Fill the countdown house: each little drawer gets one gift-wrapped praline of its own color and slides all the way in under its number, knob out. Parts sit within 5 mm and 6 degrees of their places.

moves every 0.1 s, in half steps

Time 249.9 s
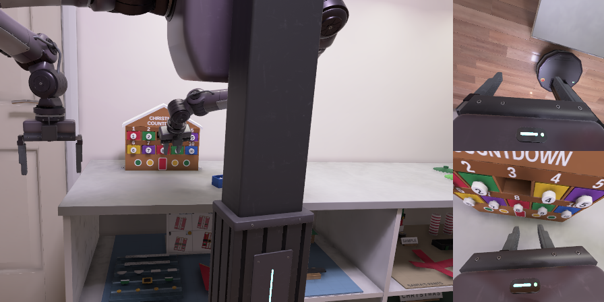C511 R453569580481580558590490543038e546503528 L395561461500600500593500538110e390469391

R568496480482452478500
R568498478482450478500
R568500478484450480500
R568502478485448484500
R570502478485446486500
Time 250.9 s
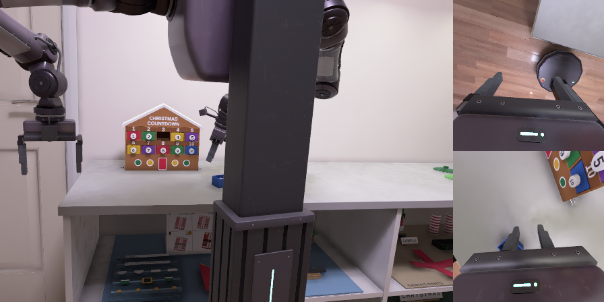C511 R490571568469595508506494600038e578494532 L395561461500600500593500538110e390469391

R568512478489446504500
R568514478490446506500
R568514480490446510500
R565516481491450512500
R559516482493454513500
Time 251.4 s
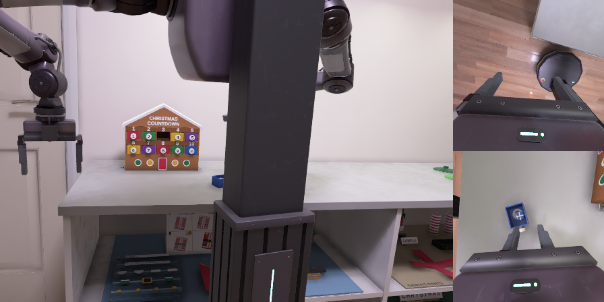C511 R508575563463591482457501590038e588489531 L395561461500600500593500538110e390469391

R544512485496466509500e507486506
R526506491498480508500e500486510
R515502495499490504500
hold
hold
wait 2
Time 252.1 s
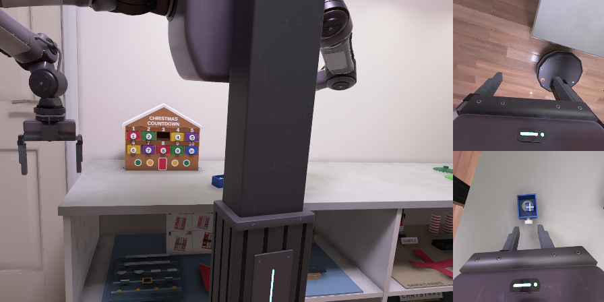C511 R514577562462589475445500584038e589486531 L395561461500600500593500538110e390469391

hold
hold
R500500498
hold
R500500498
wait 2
R495518495
R488538489
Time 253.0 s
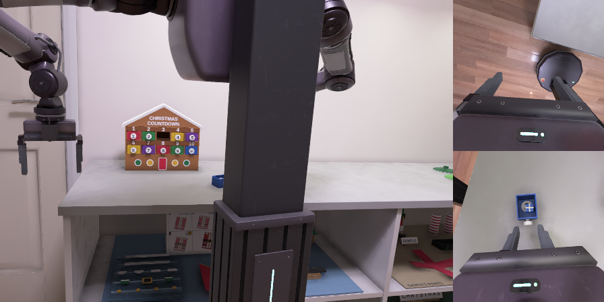C511 R512580561462589475445500584038e588487531 L395560461500600500593500538110e390469391

R486546487
R486542489500502500475e476508507
R491530492e481498510
R497516497e486498507
hold
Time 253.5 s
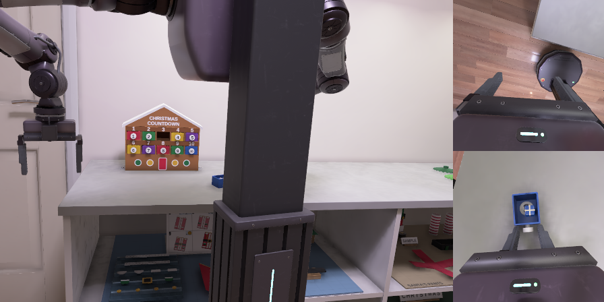C511 R510589559462589475446500584038e584489532 L395561461500600500593500538110e390469391

R500500498
hold
hold
hold
hold
R502482498500500500492
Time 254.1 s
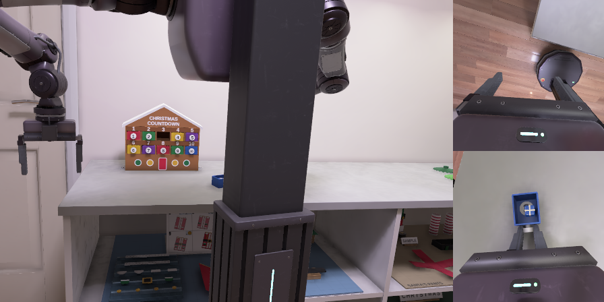C511 R509589559462589475446500584020e584489532 L395561461500600500593500538110e390469391

R500464498e510474510
R496452501500506500500
R485450503500516500500
R469452503500530500500
R452456506500542500500
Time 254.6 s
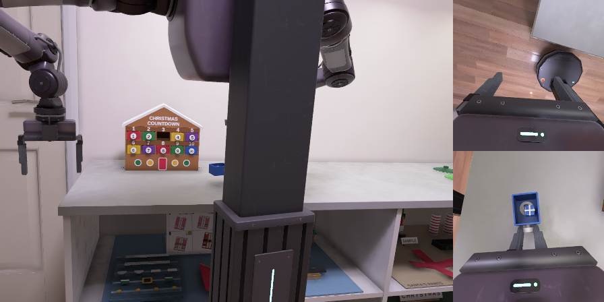C511 R507578560460589479454500589020e588484533 L395561461500600500593500538110e390469391

R443466506500550500500
R442476504500552502500
R442480504500554502500
R442482504500554500500e481528494
R442480504502554500500
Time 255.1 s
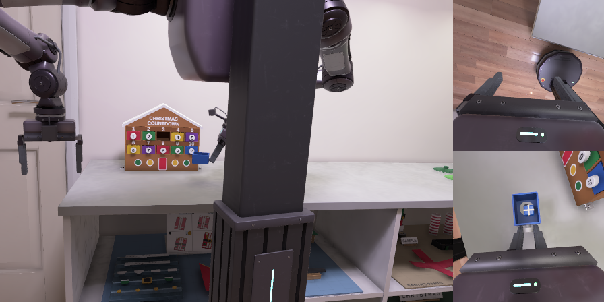C511 R489570561455589502506501600020e587489531 L395561461500600500593500538110e390469391

R442480502502554500500
R440480503500554500500
R440482503500552500500
R441482506500552500500
R443480510500554502500
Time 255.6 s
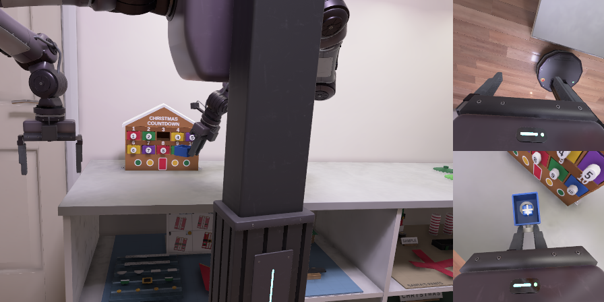C511 R472565563462589524554500584020e573496532 L395561461500600500593500538110e390469391

R442480512500554500500
R441480516500554500500
R440480520502552500500
R440482522502552500500
R442480524500550500500
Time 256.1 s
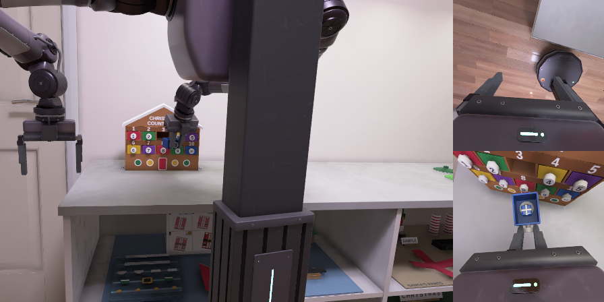C511 R454560568479589540589500546020e547499531 L395561461500600500593500538110e390469391

R448482524500544500500
R464486517502532500500
R481490512502520500500
R495494505
hold
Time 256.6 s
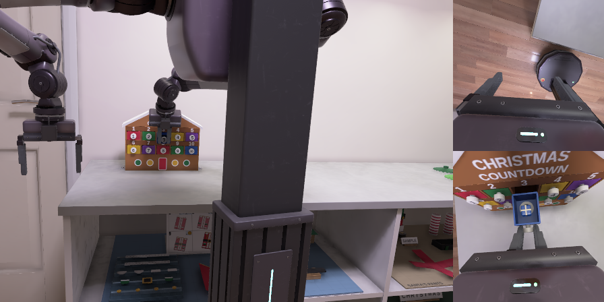C511 R445557573490589544598500521020e530497528 L395561461500600500593500538110e390469391

hold
R502500498500500500500
hold
hold
hold
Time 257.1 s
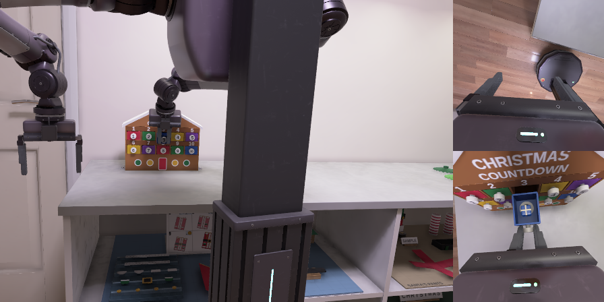C511 R445558572490589544598500521020e530497528 L395561461500600500593500538110e390469391

hold
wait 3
R504496499
hold
hold
hold
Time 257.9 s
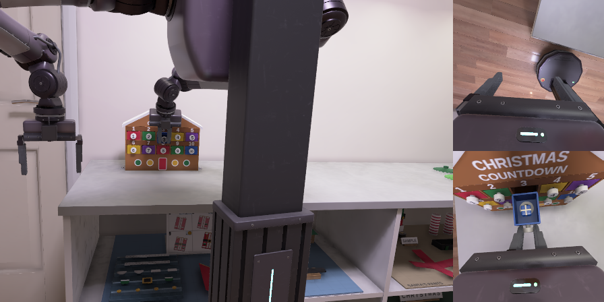C511 R445557573490589544598500521020e530497528 L395561461500600500593500538110e390469391

R503498507500502502500
R501496516
R500496518
R499498514500500502500
R500498508
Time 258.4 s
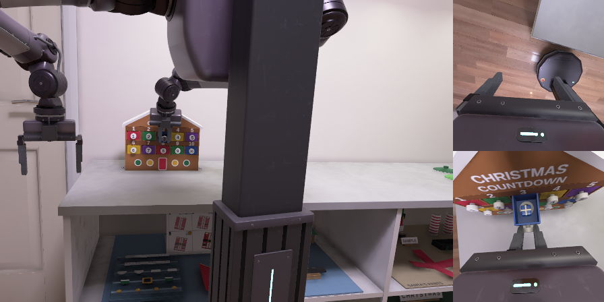C511 R445557577490589544598501521020e530495529 L395561461500600500593500538110e390469391

hold
hold
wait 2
R500498510
R497498524
R494498536
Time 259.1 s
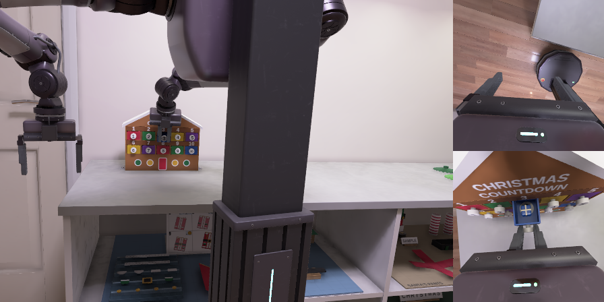C511 R444557580490589544598501521020e528493529 L395561461500600500593500538110e390469391

R494498540
R496498538
R497498532
R499498524
R501498515500500500515
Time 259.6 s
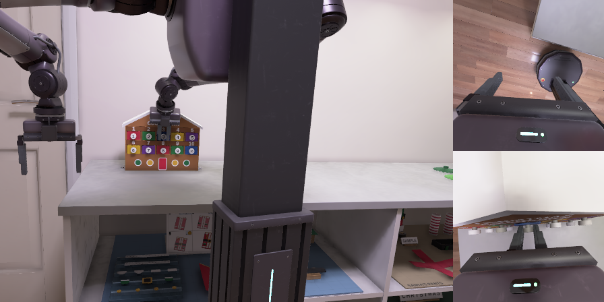C511 R442558590490589543598501521020e523487530 L395561461500600500593500538110e390469391

hold
hold
R504498501
hold
hold
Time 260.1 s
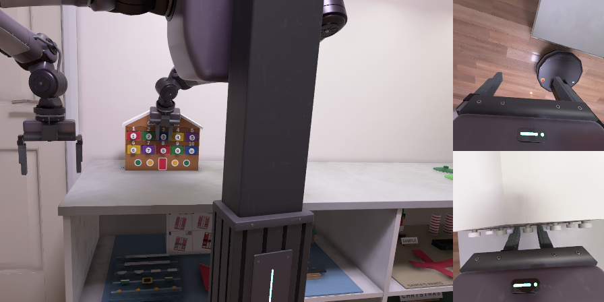C511 R442558590490590543598501521035e522487530 L395561461500600500593500538110e390469391

hold
hold
R504496489
R507492475
R511488459504500501500
R515480448510500502525
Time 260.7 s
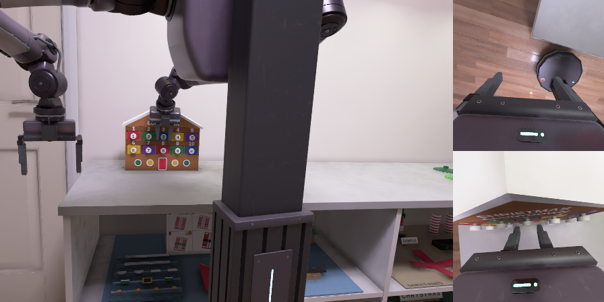C511 R442556586489589545598501520035e526490530 L395561461500600500593500538110e390469391

R518472434520500504500
R518468426525500505500
R518470428530500504500
R515476438530502504500
R510484453522502505500
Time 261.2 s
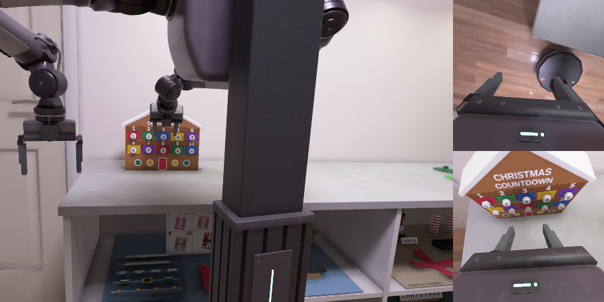C511 R447549567486575565598501520060e538498530 L395561460500600500593500538110e390469391

R506492471514500503500
R505496487
R505498495
hold
hold
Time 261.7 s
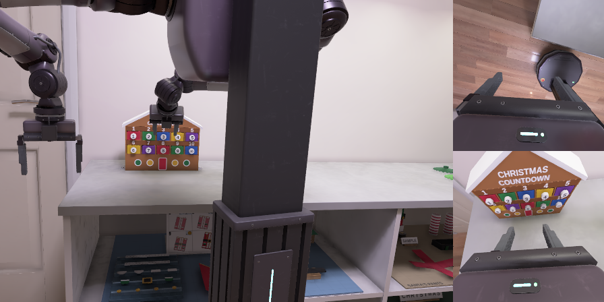C511 R447548563485571569598501520060e540498530 L395561461500600500593500538110e390469391

hold
hold
hold
hold
hold
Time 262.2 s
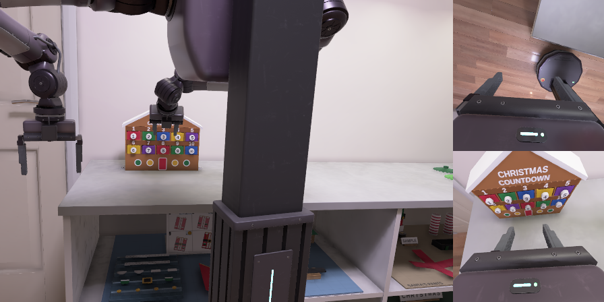C511 R447548563485571569598501521060e540498530 L395561461500600500593500538110e390469391

hold
hold
hold
hold
hold
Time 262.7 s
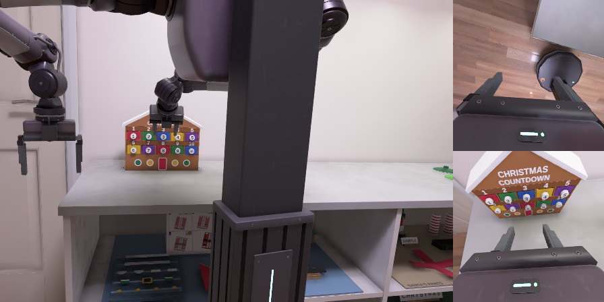C511 R447548563485571569598501521060e540498530 L395561461500600500593500538110e390469391

done
